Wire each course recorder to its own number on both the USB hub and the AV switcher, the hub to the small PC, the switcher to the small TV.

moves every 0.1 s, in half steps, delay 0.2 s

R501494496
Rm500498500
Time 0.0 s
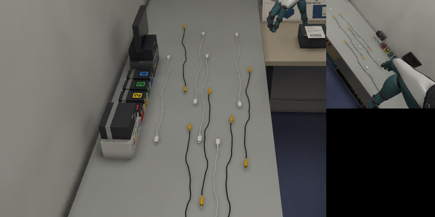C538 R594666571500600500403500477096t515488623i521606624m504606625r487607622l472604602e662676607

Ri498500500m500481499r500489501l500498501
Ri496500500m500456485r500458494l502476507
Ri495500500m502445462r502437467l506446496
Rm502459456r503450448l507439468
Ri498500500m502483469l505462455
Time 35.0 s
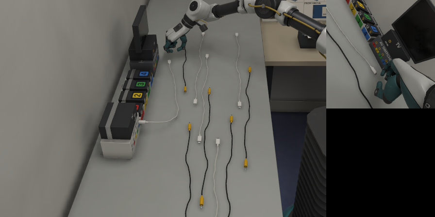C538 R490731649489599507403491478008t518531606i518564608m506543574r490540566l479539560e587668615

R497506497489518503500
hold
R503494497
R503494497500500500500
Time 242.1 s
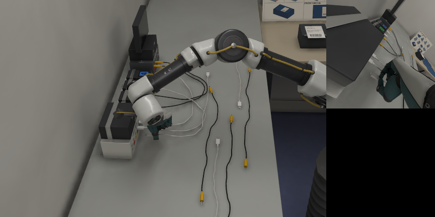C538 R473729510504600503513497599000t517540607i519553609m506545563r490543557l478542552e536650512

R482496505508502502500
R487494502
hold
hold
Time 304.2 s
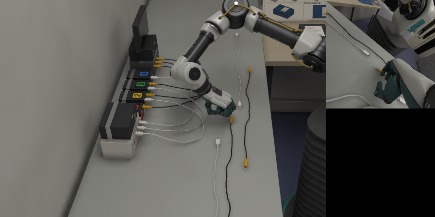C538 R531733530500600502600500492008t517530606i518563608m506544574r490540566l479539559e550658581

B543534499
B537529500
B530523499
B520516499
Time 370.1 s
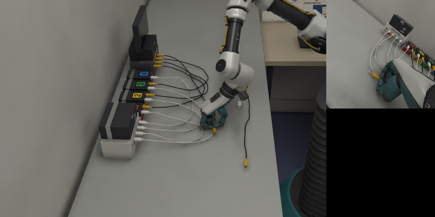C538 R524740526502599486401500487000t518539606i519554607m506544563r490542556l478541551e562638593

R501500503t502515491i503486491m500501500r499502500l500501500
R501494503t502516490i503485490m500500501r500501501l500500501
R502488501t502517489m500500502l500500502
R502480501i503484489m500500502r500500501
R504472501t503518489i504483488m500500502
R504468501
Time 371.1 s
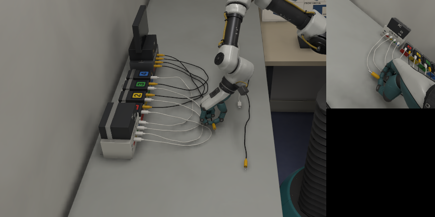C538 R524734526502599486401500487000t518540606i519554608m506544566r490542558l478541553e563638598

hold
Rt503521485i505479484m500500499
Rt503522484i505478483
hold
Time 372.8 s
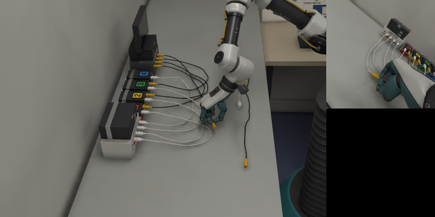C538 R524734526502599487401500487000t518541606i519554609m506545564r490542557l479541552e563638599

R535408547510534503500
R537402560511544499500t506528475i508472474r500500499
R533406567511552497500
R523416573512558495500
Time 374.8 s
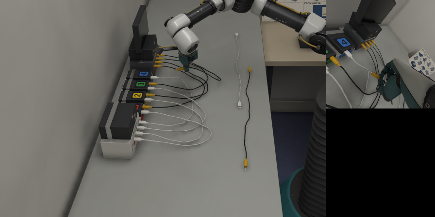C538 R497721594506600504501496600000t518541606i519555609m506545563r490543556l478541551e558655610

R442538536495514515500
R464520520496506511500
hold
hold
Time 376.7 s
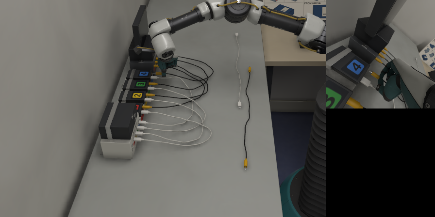C538 R480729603496600500508500600000t518541606i519555609m506545563r490543556l478541551e554659601

R499494502
R499494502
R497496501
R497496501
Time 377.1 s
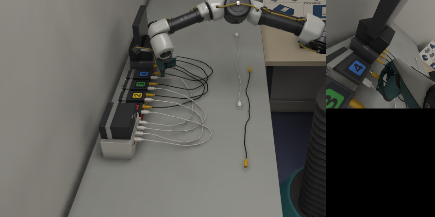C538 R479729603496600500508500600000t517541606i519555609m506545563r490543556l478541551e553659600

hold
hold
R499496502
R495496503
R491496501
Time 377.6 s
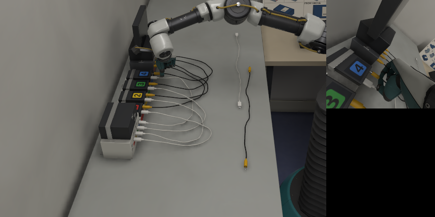C538 R479729603496600500508500600000t517542606i519555609m506545563r490543556l478541551e553660599

R491496501
R491496501
R491496501
R489496501
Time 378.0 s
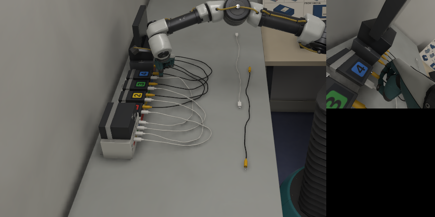C538 R477729603496600500508500600000t517542606i519555609m506545563r490543556l478541551e552661597

hold
R489496501
hold
hold
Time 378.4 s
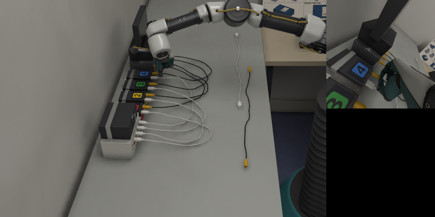C538 R477729603496600500508500600000t516542606i518555609m506545563r490543556l478541551e552661595

R494496500
R494496500
hold
hold
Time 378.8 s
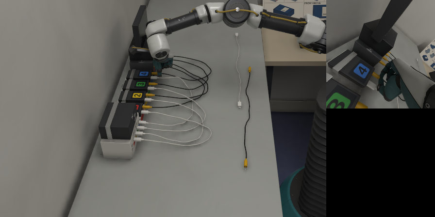C538 R476729603496600500508500600000t516542606i518555609m506545563r490543556l478541551e551662595

R500498500
R500496500t507527476i508471474
R503496499t505520484i506477482m500499502r500499502l500500501
R504496499t502505494i502493493m500500506r500499504l501498505
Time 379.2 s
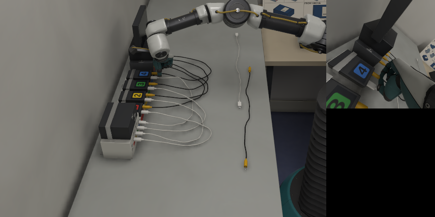C538 R476729603496600500508500600000t516542606i518555609m506545563r490543556l478541551e552661595

R506496500t501492501i499505498m500499510r500497507
Rt501489502i499507499r500498507l501498507
R506494500t501489502i499508500r500499505
R508494501t500495500i499504501m500500502r500500502l500500503
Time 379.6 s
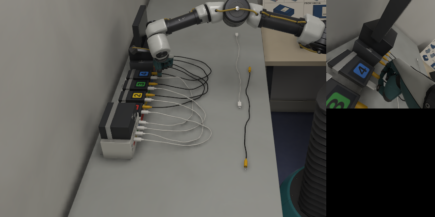C538 R476729603496600500508500600000t517539606i519557607m507544571r490540562l479539555e552661596

R510494501t500497499i500501500r500500502
R508492501i500499500r500500501
R508484501t500500499
R511474499t500501500
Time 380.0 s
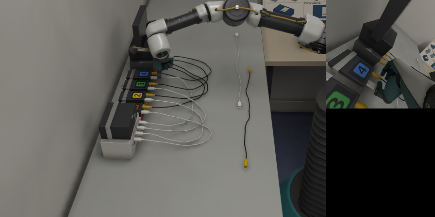C538 R476729603496600500508500600007t518531606i518563608m507544574r490540566l479539559e552660597

R523456499
R532448498
R526460498
R515482500
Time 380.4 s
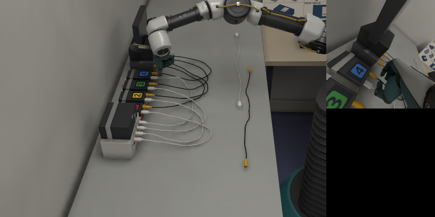C538 R479722602496600500508500600006t518531606i518562608m507544574r490540566l479539560e555656601

hold
hold
R504496501
hold
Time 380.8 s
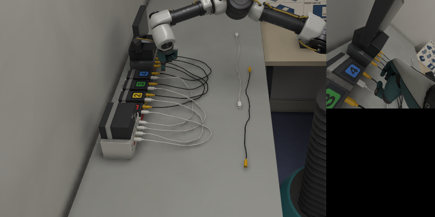C538 R481720602496600500508500600006t518531606i518562608m507544574r490540566l479539560e555656603

hold
R508494502
hold
hold
hold
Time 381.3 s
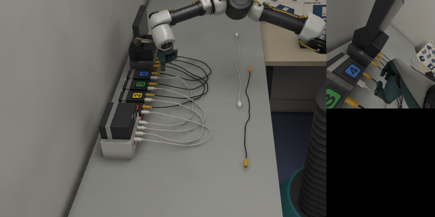C538 R481720602496600500508500600006t518531606i518562608m507544574r490540566l479539560e556656603

R516494484500488500500t500499500i500501500
R526492466500474500500
R534496446500458500500i500501500
R538502434500448500500
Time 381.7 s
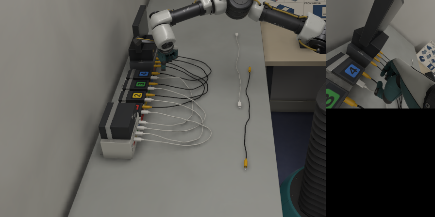C538 R482720601496600500503500600007t518531606i518563608m507544574r490540566l479539560e557655606

R541506425500440500500
R539506424500440500500
R537508424500438500500
R537510426501440498500
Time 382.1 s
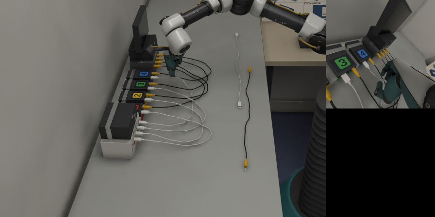C538 R489721587496600499467500594008t518531606i518563608m507544574r490540566l479539560e560656614

R537512424501440498500
R537512424500440500500
R535512425500440500500
R535510425500440500500
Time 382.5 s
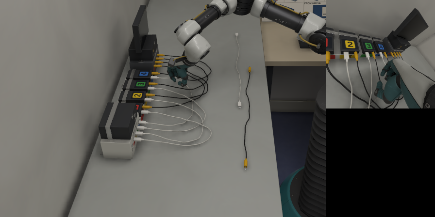C538 R496724572498600499431499573008t518531606i518563608m507544574r490540566l479539560e561658617

R535512425500440500500
R535512423500440500500
R535514423500440500500
R533514423500440500500
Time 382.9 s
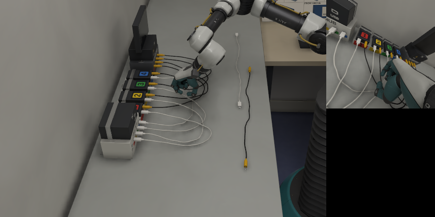C538 R503727555499600499406499534008t518531606i518563608m507544574r490540566l479539560e561656616

R533516423498440499500
R532516426498442499500
R528516438498450499500
R522514452500462500500
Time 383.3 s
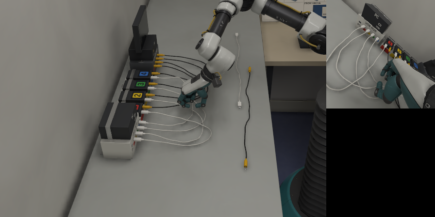C538 R509731541500600499400500498008t518531606i518563608m507544574r490540566l479539560e561649610

R514508471500478500500
hold
hold
hold
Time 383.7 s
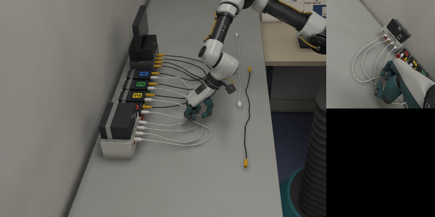C538 R512734533500600499403500475008t518531606i518563608m507544574r490540566l479539560e561646605

hold
hold
R500496500
hold
R500496500
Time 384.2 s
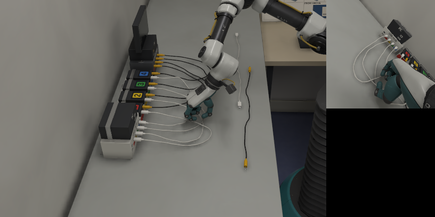C538 R512734533500600499403500475008t518531606i518563608m507544574r490540566l479539560e561646605

hold
hold
hold
B499504496
B497516484
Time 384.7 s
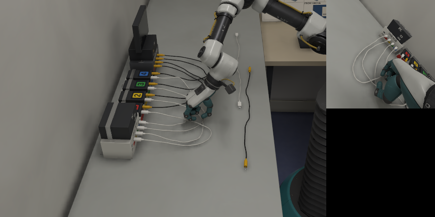C538 R512733533500600499403500475008t518531606i518563608m507544574r490540566l479539560e561646605

B494532467
B492545455
B491548452
B492543457
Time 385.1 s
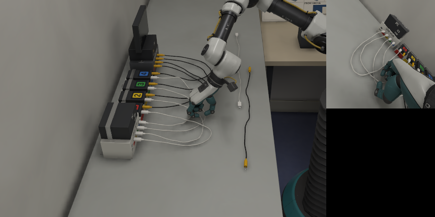C538 R519734541500600499401500483008t518531606i518563608m507544574r490540566l479539560e574645609

B494529470
B497514484
B496511487
R495502503 B492521476
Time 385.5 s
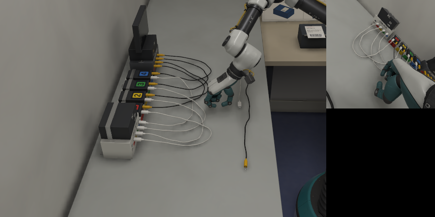C538 R531733549500600499400500492008t518531606i518563608m507544574r490540566l479539560e591647612

B487535460
B484543452
B484544453
B487535463
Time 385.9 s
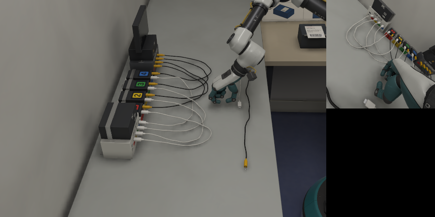C538 R546733561499600499400499504008t518531606i518564608m507544574r490540566l479539560e609645616

B493520478
hold
hold
hold
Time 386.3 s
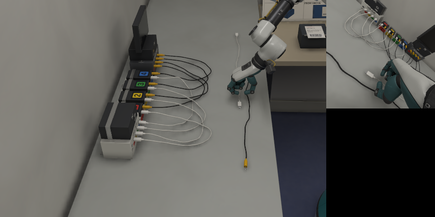C538 R554733565499600499400500509008t518531606i518563608m507544574r490540566l479539560e623647617

hold
hold
hold
hold
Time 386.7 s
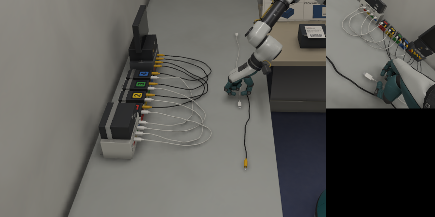C538 R552734566500600499400500509008t518531606i518564608m507544574r490540566l479539560e623646617

hold
hold
hold
hold
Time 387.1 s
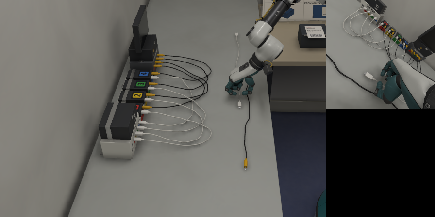C538 R552734566500600499400500509008t518531606i518564608m507544574r490540566l479539560e623646617

hold
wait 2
R502510492500502500500
R503524484
R503532484500502500500
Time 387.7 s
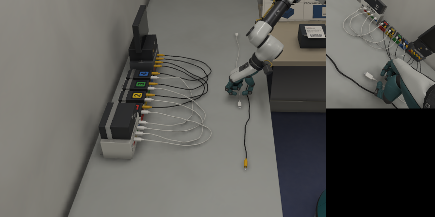C538 R552735565500600499400500510008t518531606i518564608m507544574r490540566l479539560e622645616

R501528490
R503516497
hold
hold
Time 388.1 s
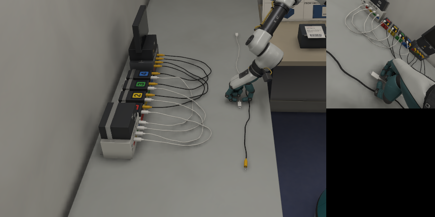C538 R552740563500600499401500510008t518531606i518563607m507544574r490540566l479539560e619643609

Rt500505500i500496500
hold
Ri500496500
Ri500496501
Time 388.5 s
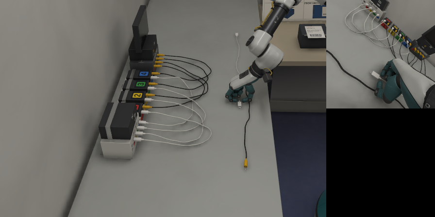C538 R552740563500600499401500510003t518534606i518561607m507544574r490540566l479539560e619643609

Ri500496501
Rt500501500i500496500
Rt500497500i501495500
Ri501495500
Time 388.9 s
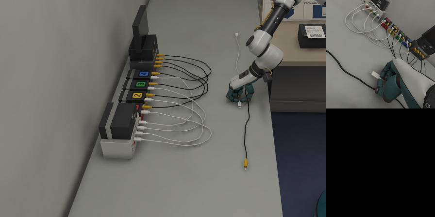C538 R552740563500600499401500510000t518536606i519556607m507544574r490540566l479539560e619643609

hold
Rt500504499i500499499m500500499r500500499
Rt501509497i501496497m500500497r500500497l500500498
Rt501512495i501493495l501500497
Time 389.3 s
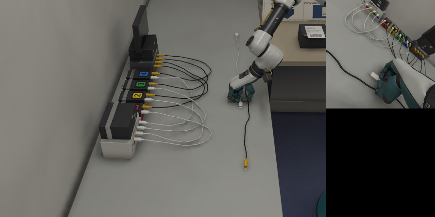C538 R552740563500600499401500510000t517534606i520552607m507544574r490540566l479539560e619643609

R502496501t501507497i501495498m500500497r500500497
Rt500503499i500498500m500500497r500500497l501501497
Rm500500497
Ri500497499m500500497r500501498
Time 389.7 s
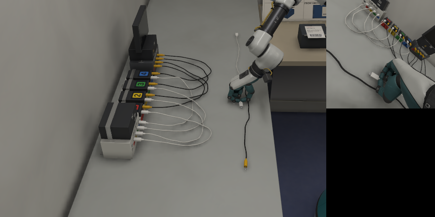C538 R552740563500600499401500510000t517537606i520552607m507544569r490540561l479540556e619643609

Rt501504499l500501499
Rm500500498r500501498l500501499
R503494499m499500500r499501499
R503490499m500500501r499500501l500499501
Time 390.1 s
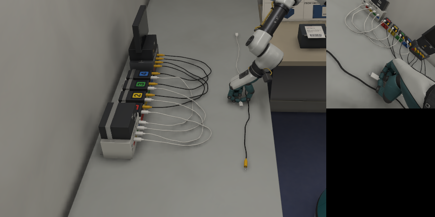C538 R552740563500600499401500510000t517537606i519552607m507544567r490541560l479541554e619643609

R503480499m500500502
R503472499m500500502r500500502l500499502
R503464499t501505498i501496498
R504464499t501505497i501495497
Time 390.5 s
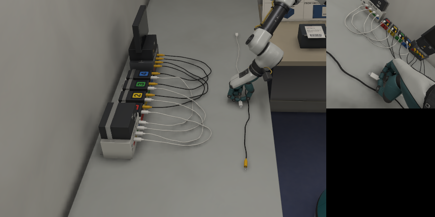C538 R552737563500600499401500510000t517538606i519552608m506544569r490541561l478540556e620643611

R502470501
Rt501507496i501494496m500500499r500500499l501500499
hold
Rt501508496i501492496r500501498l500501498
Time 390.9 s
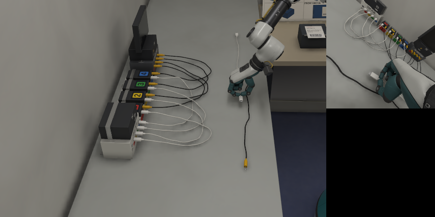C538 R552733563500600499401500510000t518538606i520552608m506544569r490541561l479540556e622642613

hold
Rt501509495i501491495m500500499
Rt501510495i502491494m500500498r500500499 B505499503
Rt502511494i502490493l501500499 B514498508
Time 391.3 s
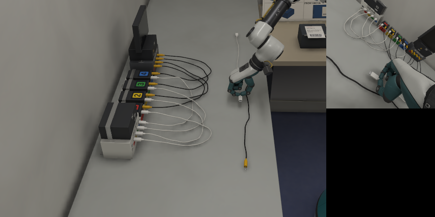C538 R552733563500600499401500510000t517538606i520552608m506544568r490542560l478541554e622642613

B524497515
Rt502512493i503489493m500501499r500501499 B533497520
B540496524
Rt502514492i503488492m500501499r500501498l500501499 B544496526
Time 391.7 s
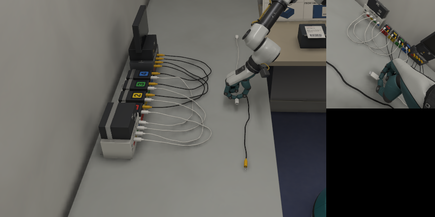C538 R542733551500600498400500506000t517538606i519552608m506544566r490542559l479541553e611642605

B545495527
Rt502515492i503487491m500500498l500501499 B545495527
Rt502515491i503486490l500500499 B541496525
B536497522
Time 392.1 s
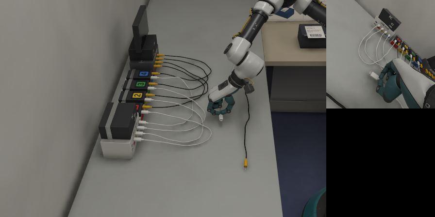C538 R525733529500600499400500498000t517538607i519552608m506545564r490543557l478542552e590642588

R506494500 B528497517
B519498511
Rt502516490m500500499r499501499l500500499 B509499506
B506498504
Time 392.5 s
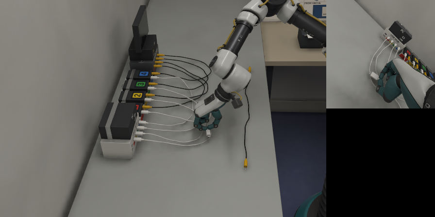C538 R516733515500600499400500494000t517538607i519552608m506545563r490543557l478541552e577642577

B511496508
B522493514
B532491520
B540489525
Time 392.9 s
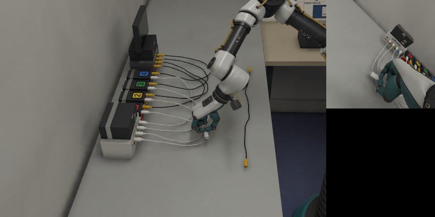C538 R514732511500600498400500492000t517538607i519552608m506545563r489543556l478542551e571642571

B544488528
B546487529
B544487528
B540489526
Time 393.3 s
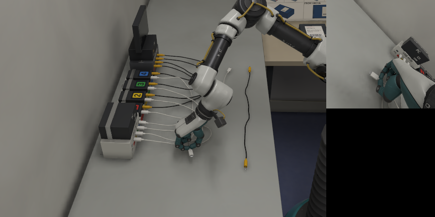C538 R495733485501600499401500483000t517538607i519552608m506545563r489543556l478542551e552642554

B535490523
B527492517
B518495511
hold
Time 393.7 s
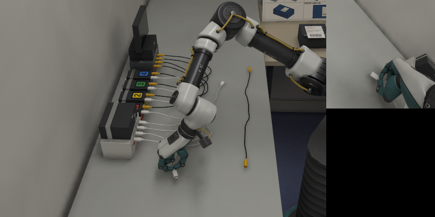C538 R485733467501600499403500477000t517538607i519552608m506545563r489543556l478542551e536642539

hold
hold
hold
hold
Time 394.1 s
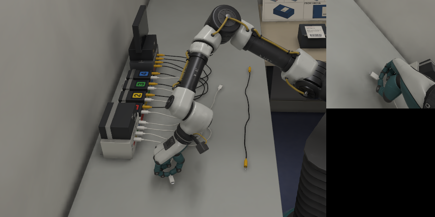C538 R486732467500600498403500477000t517538607i519552608m506545563r489543556l478542551e534642537

hold
hold
hold
hold
